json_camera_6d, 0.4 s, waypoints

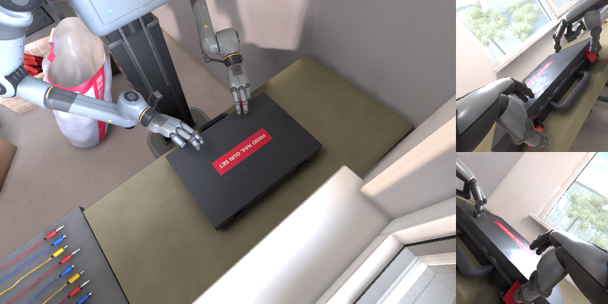R -125 -32 797, 55 62 56, 65 10 -75, 84, tips 18 -6 123, 28 94 125, 6 94 125, -13 40 67. L 39 -175 881, 17 74 65, -21 -62 76, 79, tips 17 1 124, 28 -93 124, 6 -96 125, -13 -40 67. Base. Camera 758, -7 -45 -89
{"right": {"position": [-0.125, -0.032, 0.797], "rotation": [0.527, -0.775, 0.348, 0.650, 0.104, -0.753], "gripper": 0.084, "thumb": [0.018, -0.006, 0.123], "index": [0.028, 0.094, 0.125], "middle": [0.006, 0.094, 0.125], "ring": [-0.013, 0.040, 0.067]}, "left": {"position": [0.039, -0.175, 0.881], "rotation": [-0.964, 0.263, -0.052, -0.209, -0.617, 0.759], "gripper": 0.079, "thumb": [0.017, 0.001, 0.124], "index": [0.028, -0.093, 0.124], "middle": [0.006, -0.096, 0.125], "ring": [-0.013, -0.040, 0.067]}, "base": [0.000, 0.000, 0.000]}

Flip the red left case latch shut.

{"right": {"position": [-0.124, -0.038, 0.822], "rotation": [0.530, -0.770, 0.356, 0.741, 0.215, -0.636], "gripper": 0.065, "thumb": [0.014, 0.012, 0.124], "index": [0.027, 0.094, 0.125], "middle": [0.006, 0.094, 0.125], "ring": [-0.013, 0.040, 0.066]}, "left": {"position": [0.052, -0.178, 0.880], "rotation": [-0.966, 0.253, -0.056, -0.164, -0.430, 0.888], "gripper": 0.074, "thumb": [0.017, 0.000, 0.124], "index": [0.028, -0.093, 0.125], "middle": [0.006, -0.087, 0.125], "ring": [-0.013, -0.040, 0.067]}, "base": [0.000, 0.000, 0.000]}
